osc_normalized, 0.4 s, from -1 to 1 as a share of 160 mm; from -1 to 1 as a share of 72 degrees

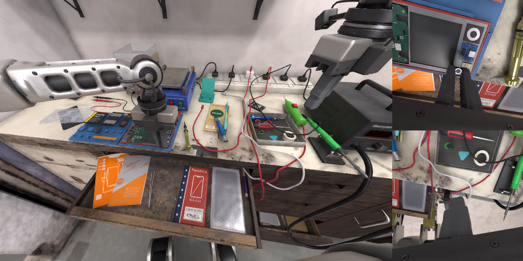R 330 -300 271, 0 0 -100, 17 -98 0, 0. L 398 59 113, -12 2 -99, -28 -96 1, 9. Base. Head -8 45. Camera 120 -11 430, 70 -10 -71, -14 -99 0

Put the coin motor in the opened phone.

[0.000, 0.000, 0.000, 0.000, 0.000, 0.000, 1.00, -0.001, -0.002, 0.004, 0.003, -0.002, 0.000, 0.75, 0.000, 0.000, 0.000, 0.000, 0.000]
